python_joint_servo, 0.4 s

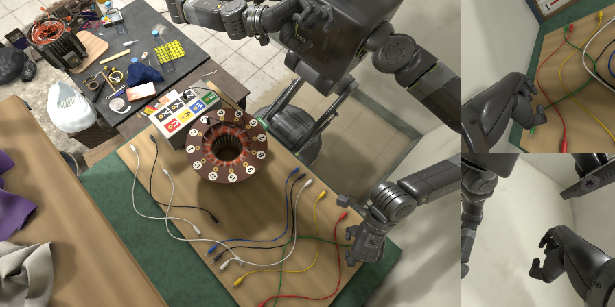R joints 87 32 -65 124 11 15 30, 281 115 457, 24 97 2, -80 18 57, 15, tips 17 26 106, 17 67 107, 6 44 74, -10 40 66, -22 39 59. L joints 44 87 -47 108 53 -65 64, 444 514 78, 0 -1 -100, -82 -58 0, 14, tips 17 -26 107, 17 -67 107, 6 -43 74, -10 -40 66, -21 -39 60. Torso joints 262. Base. Camera 687 294 832, -23 -29 -93, -74 67 -2
right.servo_j([1.526, 0.553, -1.137, 2.158, 0.200, 0.262, 0.522])
right.gripper.move(0.015)
right.move_thumb(0.017, 0.026, 0.106)
right.move_index(0.017, 0.067, 0.107)
right.move_middle(0.006, 0.044, 0.074)
right.move_ring(-0.010, 0.040, 0.066)
right.move_little(-0.022, 0.039, 0.059)
left.servo_j([0.777, 1.520, -0.825, 1.880, 0.928, -1.137, 1.118])
left.gripper.move(0.014)
left.move_thumb(0.017, -0.026, 0.107)
left.move_index(0.017, -0.067, 0.107)
left.move_middle(0.006, -0.043, 0.074)
left.move_ring(-0.010, -0.040, 0.066)
left.move_little(-0.021, -0.039, 0.060)
torso.move(0.262)
base.move(0.000, 0.000, 0.000)

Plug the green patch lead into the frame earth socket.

right.servo_j([1.562, 0.495, -1.134, 2.179, -0.348, 0.687, 0.147])
right.move_ring(-0.010, 0.040, 0.065)
right.move_little(-0.021, 0.039, 0.059)
left.servo_j([0.778, 1.520, -0.824, 1.881, 0.929, -1.139, 1.118])
left.move_index(0.017, -0.068, 0.108)
left.move_ring(-0.010, -0.040, 0.065)
